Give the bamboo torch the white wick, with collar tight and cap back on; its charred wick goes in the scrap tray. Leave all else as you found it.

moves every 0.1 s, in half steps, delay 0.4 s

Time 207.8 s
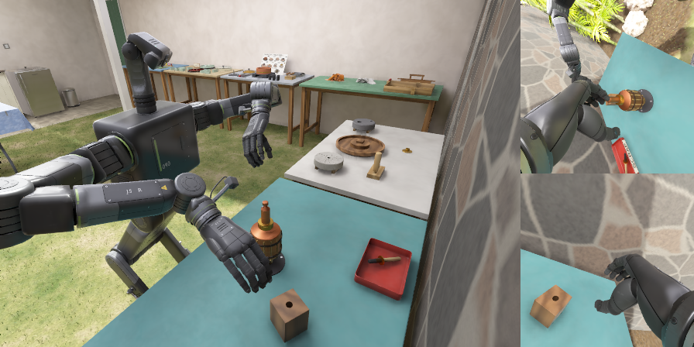C530 R495615346536590477560459431057t515511625i521583626m504583626r487583622l472585609e396564335 L500597444536589471562500578059t515490625i521416625m504416625r487415622l473413609e510574549

hold
hold
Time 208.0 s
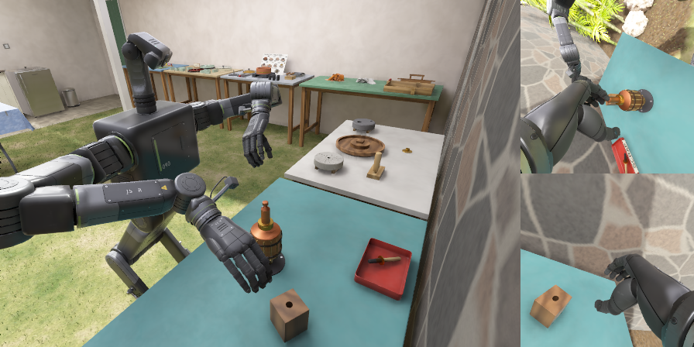C530 R495615346536590477560459431057t515511625i521583626m504583626r487583622l472585609e396564335 L500597444536589471562500578059t515490625i521416625m504416625r487415622l473413609e510574549

done
